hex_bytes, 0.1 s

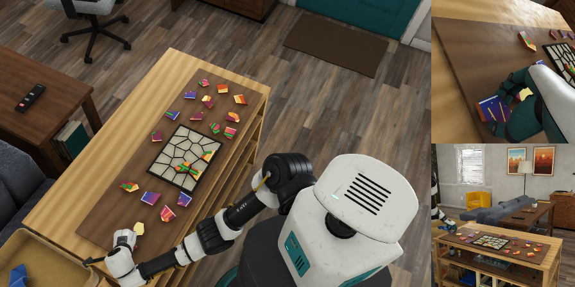R -307 1391 440, -1 100 2, -15 -2 99, 33, tips 15 19 125, 24 70 126, 6 65 125, -10 41 60, -21 40 54. Base. Camera 1428, 1 84 54, 100 -2 0

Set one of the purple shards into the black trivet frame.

7EB82A765800800800CF5800800800800800800800800800800800800800800800800800800
